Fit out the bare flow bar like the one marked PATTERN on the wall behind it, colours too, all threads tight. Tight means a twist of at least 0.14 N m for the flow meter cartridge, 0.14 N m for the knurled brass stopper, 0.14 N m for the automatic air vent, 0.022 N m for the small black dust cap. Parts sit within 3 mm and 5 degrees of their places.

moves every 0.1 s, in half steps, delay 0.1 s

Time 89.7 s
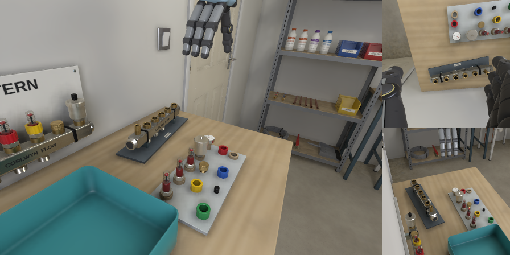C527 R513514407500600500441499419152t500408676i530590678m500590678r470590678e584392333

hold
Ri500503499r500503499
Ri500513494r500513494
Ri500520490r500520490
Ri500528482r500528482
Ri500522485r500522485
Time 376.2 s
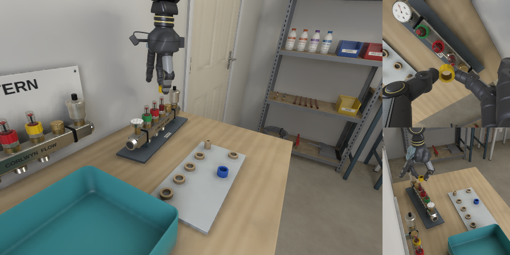C527 R475548416500600499463501593025t500475675i530603673m500524678r470595676e554423353

R498504507
hold
hold
R500510497
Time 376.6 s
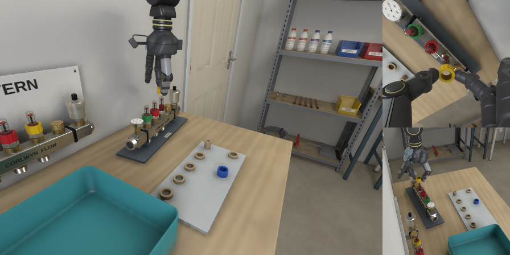C527 R474549419500600500462500593025t500475675i530603673m500524678r470595676e553425354

R500520497
R502530499
R500536500
R500540500
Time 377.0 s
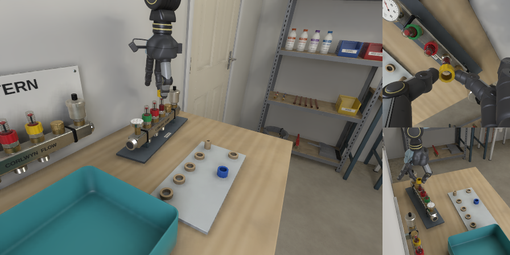C527 R474553418500600500462500593025t500475675i530603673m500524678r470595676e552426355

R500540500
R500540500
R500538500e497520515
R500526500e500514513
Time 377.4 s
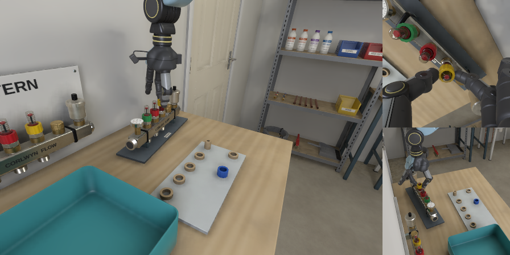C527 R474561418500600500462500593025t500475675i530603673m500524678r470595676e550430356

R503514500e501508507
Re498504501
R499502498
hold
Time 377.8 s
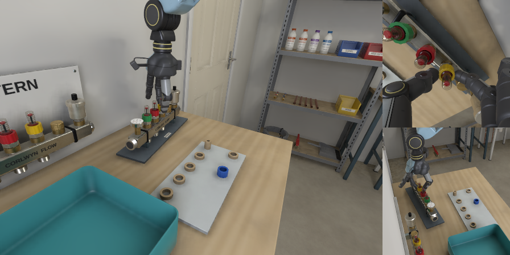C527 R474565418500600500462500593025t500475675i530603673m500524678r470595676e550433358

hold
Rt500508498i500504498m500487496
Rt500503499i500501499m500495499
Rt500499500i500501500m500501500
Ri500499501
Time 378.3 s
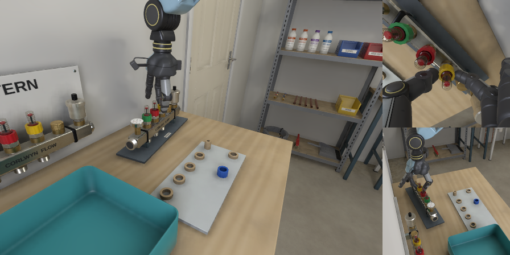C527 R474565418500600500462500593026t500475676i530604673m500524678r470595676e550433358

Rt500499500m500501500
Rt500499500
Rt500496500i500502499m500503500r500504498
Rt500493500i500508494m500506500r500512494
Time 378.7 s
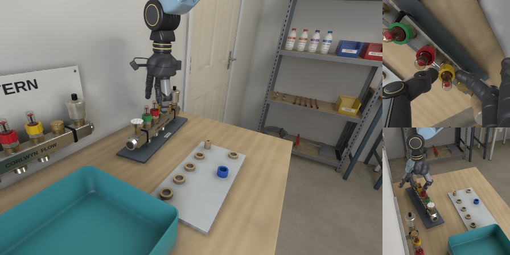C527 R474565418500600500462500593030t500473676i530604673m500526678r470595676e550433358

Ri500514490m500505500r500520489
Rt500496500i500510493m500502500r500520488
R501496502r500516489
R501482502i500511491r500510492
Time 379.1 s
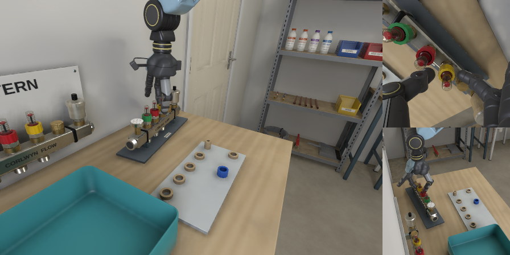C527 R474565418500600500462500593040t500467676i530614666m500531678r470615665e550433358

R500464500i500509492r500507494
R500442497i500505495
R502428499i500505496
R500414500i500503497
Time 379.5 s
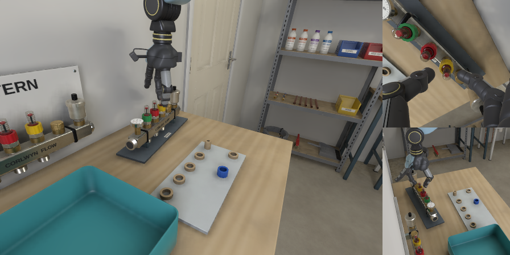C527 R474557418500600500462499593040t500467676i530619662m500530678r470624658e552429356

R500406500i500503497
R500404500i500505496
R502412499i500503497
R500430500i500503497
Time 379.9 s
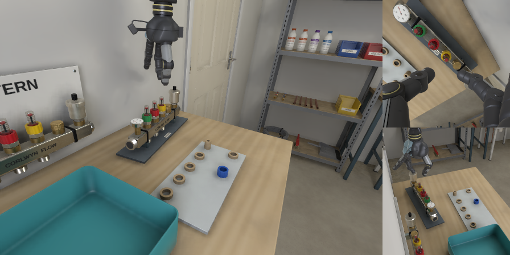C527 R474538418499600501462499593040t500467676i530620662m500530678r470624658e556421352

R500450500i500505496
R500474500i500503497
R500490500i500503497
Ri500505496
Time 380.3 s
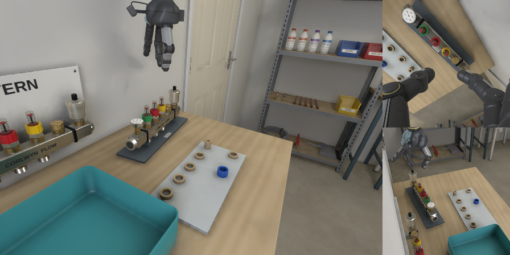C527 R475528418500600500462499593040t500467676i530619662m500530678r470624658e558417349

Ri500508493
hold
Ri500504496
hold
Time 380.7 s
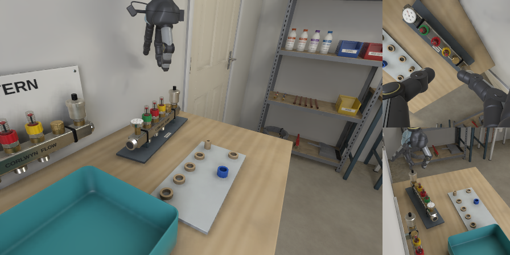C527 R475528418500600500462500593040t500467676i530625657m500530678r470624658e558417349

hold
hold
hold
hold
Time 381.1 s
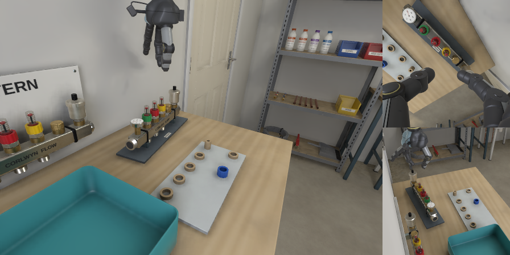C527 R475529418500600500462500593040t500467676i530625657m500530678r470624658e558417349

hold
hold
hold
hold
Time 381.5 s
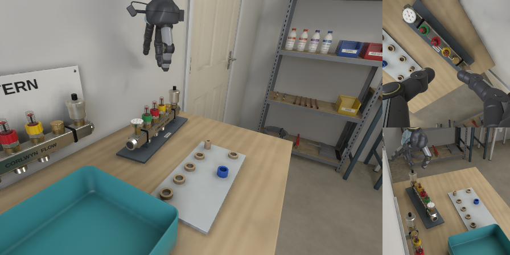C527 R475529418500600500462500593040t500467676i530625657m500530678r470624658e558417349

done
